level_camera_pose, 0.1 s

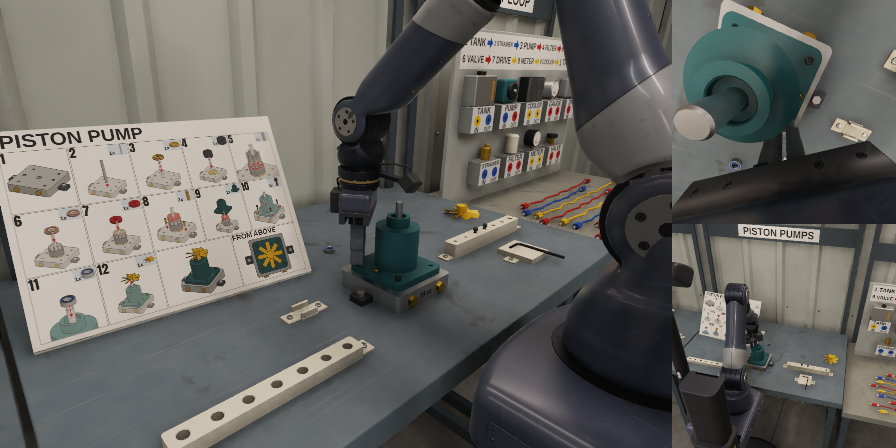R 40 296 660, 0 100 0, -19 0 -98, 9. Base. Camera 352, 0 34 94, 100 -1 0
R510574415500600500481500402009 B500500500

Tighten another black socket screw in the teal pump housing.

R510574415500600500438500421000
